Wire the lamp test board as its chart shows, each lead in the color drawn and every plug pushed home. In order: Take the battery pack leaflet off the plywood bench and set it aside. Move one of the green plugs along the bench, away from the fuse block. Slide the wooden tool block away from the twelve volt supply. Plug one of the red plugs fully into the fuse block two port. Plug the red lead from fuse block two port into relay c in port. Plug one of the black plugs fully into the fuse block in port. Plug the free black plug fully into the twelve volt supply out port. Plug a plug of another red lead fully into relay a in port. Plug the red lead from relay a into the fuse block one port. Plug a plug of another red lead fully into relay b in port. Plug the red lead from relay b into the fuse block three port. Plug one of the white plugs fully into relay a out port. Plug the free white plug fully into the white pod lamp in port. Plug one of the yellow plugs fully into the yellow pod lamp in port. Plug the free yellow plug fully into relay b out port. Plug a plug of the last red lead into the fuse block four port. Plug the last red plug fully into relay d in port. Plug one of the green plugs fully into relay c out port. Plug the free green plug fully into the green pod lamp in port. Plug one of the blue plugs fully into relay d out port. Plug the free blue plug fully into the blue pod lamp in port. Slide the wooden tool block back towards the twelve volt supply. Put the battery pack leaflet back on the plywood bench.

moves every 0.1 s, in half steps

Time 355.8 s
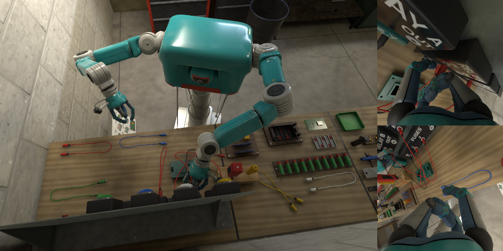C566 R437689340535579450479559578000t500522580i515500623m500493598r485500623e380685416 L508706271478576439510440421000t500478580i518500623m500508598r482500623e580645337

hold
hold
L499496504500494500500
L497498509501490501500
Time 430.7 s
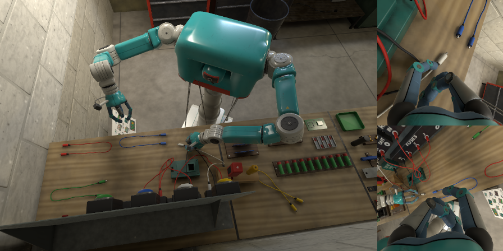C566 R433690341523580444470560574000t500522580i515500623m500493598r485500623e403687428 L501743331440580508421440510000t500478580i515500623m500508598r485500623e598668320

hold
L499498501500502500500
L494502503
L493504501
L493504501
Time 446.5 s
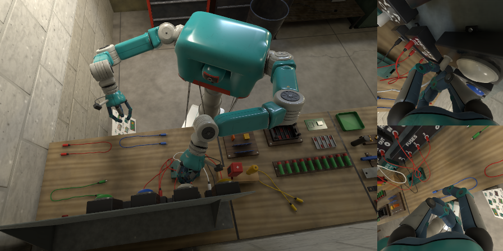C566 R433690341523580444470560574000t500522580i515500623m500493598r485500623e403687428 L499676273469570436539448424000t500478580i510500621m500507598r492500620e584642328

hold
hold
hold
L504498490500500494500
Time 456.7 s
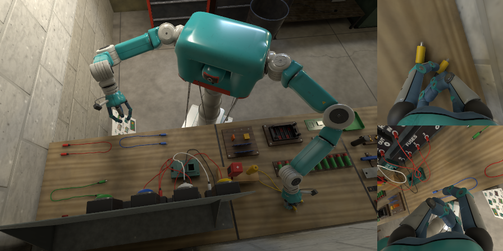C566 R433690341523580444470560574000t500522580i515500623m500493598r485500623e403688428 L626748255533580450544440433000t500478580i511500622m500507598r489500622e645666330

Li483500491
hold
Li484500491r513500493
Li485500491
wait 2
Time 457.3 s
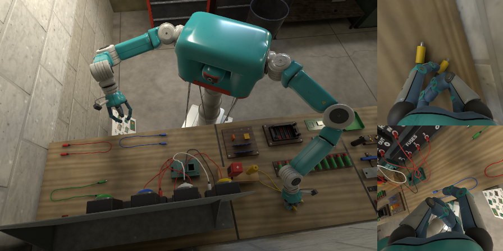C566 R433690341523580444470560574000t500522580i515500623m500492598r485500623e403688428 L626748255533580450544440433000t500478580i510500622m500508598r488500623e645666330

hold
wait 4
L500498500
hold
hold
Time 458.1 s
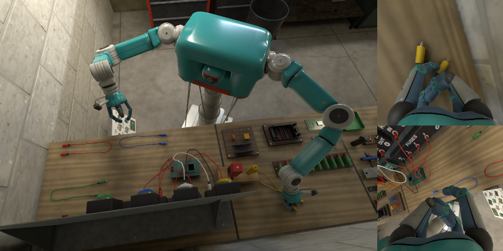C566 R433690341523580444470560574000t500522580i515500623m500493598r485500623e403688428 L626748255533580450544440433000t500478580i510500622m500508598r488500623e645666330

L503478500500504500500
L506456500500508500500
L507432501499510499500
L507420501496512499500
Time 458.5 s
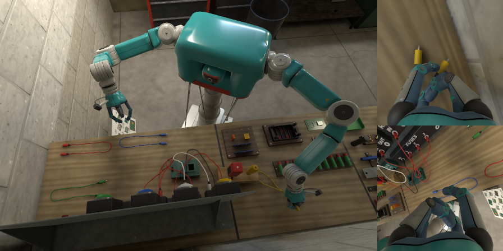C566 R433690341523580444470560574000t500522580i515500623m500493598r485500623e403688428 L626743255531580449541440431000t500478580i510500622m500507598r488500623e649662333

L506410500491510497500
L504404501490510496500
L503402503490510496500
L503404503489510494500e522464529
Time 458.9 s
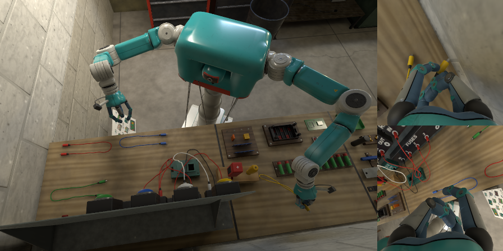C566 R433690341523580444470560574000t500522580i515500623m500493598r485500623e403687428 L627721255528576441534434432000t500478580i510500622m500507598r488500623e655655339

L503404503487508496500
L503404503487508496500
L503402500489510497500
L504404501490510496500
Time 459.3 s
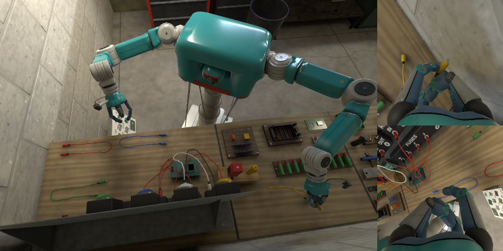C566 R433690341523580444470560574000t500522580i515500623m500492598r485500623e403688428 L628701255526569432527428436000t500478580i510500622m500508598r488500623e659649346

L503404503489508494500
L501404501489508494500
L501404501487510496500
L504404501487510496500
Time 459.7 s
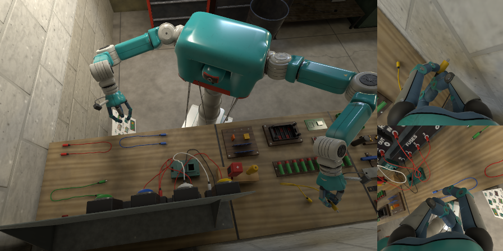C566 R433690341523580444470560574000t500522580i515500623m500493598r485500623e403688428 L628680255523562425520422441000t500478580i510500622m500507598r488500623e662646350

L503404503489510494500e506482517
L503404503489508494500e503482514
L503412503489508497500e503486511
L504424501491506497500
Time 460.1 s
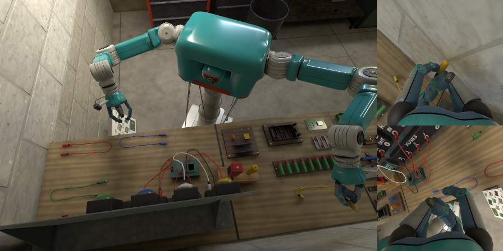C566 R433690341523580444470560574000t500522580i515500623m500493598r485500623e403687428 L628661255520555419514416447000t500478580i510500622m500508598r488500623e663643354

L503444500493504499500
L499464501496504499500
L500478503
L503488503499500499500
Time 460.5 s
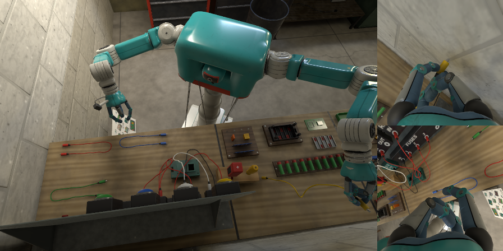C566 R433690341523580444470560574000t500522580i515500623m500493598r485500623e403687428 L628652255518552417511415449000t500478580i510500622m500507598r488500623e663641354

hold
hold
hold
hold
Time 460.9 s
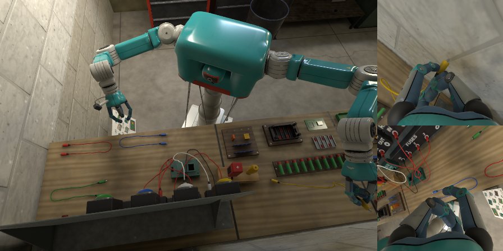C566 R433690341523580444470560574000t500522580i515500623m500493598r485500623e403687428 L629652255519552416511414449000t500478580i510500622m500507598r488500623e663641354

hold
hold
hold
hold
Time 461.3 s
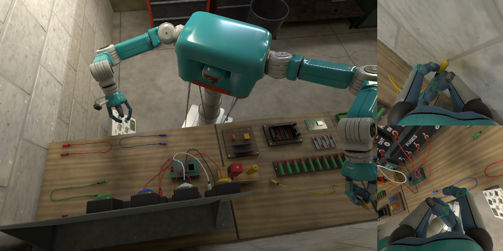C566 R433690341523580444470560574000t500522580i515500623m500492598r485500623e403687428 L629652255519552416511414449000t500478580i510500622m500508598r488500623e663641354

hold
hold
hold
hold
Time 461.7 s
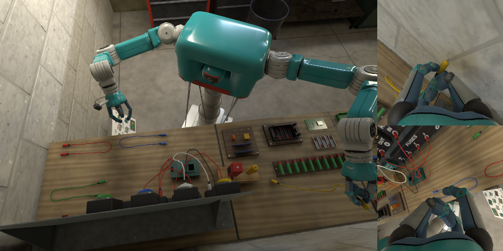C566 R433690341523580444470560574000t500522580i515500623m500493598r485500623e403687428 L629652255519552417511414449000t500478580i510500622m500507598r488500623e663641354

hold
hold
hold
hold
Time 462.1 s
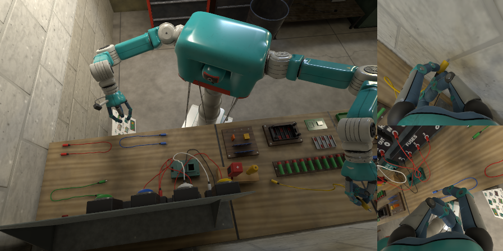C566 R433690341523580444470560574000t500522580i515500623m500493598r485500623e403687428 L629652255519552417511414449000t500478580i510500622m500508598r488500623e663641354

L493490507500502500500
L486482514
L480474523499502501500
L476472527499504501500
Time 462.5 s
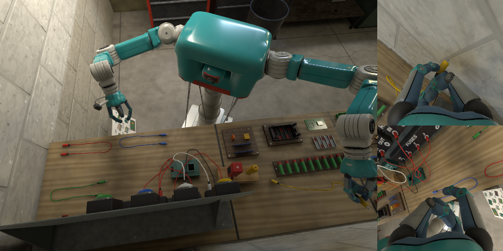C566 R433690341523580444470560574000t500522580i515500623m500493598r485500623e403687428 L626649258517552416511414450000t500478580i510500622m500507598r488500623e663641354

L476470527500504500500
L475468526500504500500
L472462529500504500500
L471456530500504500500
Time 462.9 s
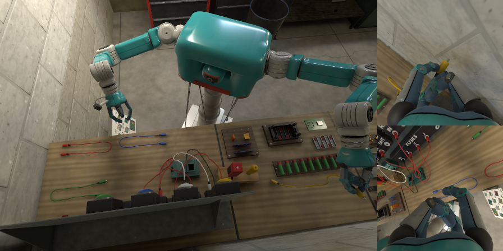C566 R433690341523580444470560574000t500522580i515500623m500493598r485500623e403687428 L621644262515551416509414449000t500478580i510500622m500507598r488500623e663639355

L472446531497506500500
L472440531497506500500
L471436536499508499500
L469434540500508500500e486476503
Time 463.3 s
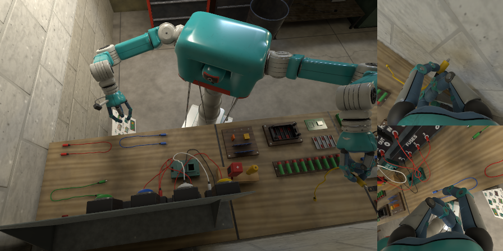C566 R433690341523580444470560574000t500522580i515500623m500492598r485500623e403687428 L614631270511550414506414450000t500478580i510500622m500508598r488500623e660636354

L469432543497508500500e486474506
L469432546497508500500
L468438550497510500500
L467444551497508500500
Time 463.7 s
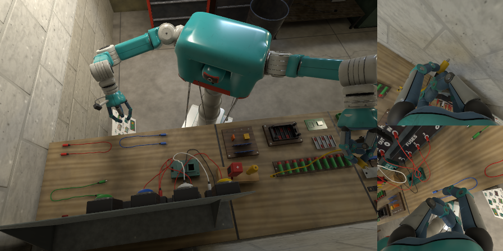C566 R433690341523580444470560574000t500522580i515500623m500493598r485500623e403688428 L607618280505549413503413451000t500478580i510500622m500507598r488500623e657631355

L465450550497508500500
L462456550499508501500
L462462553500506500500
L458464557499506499500
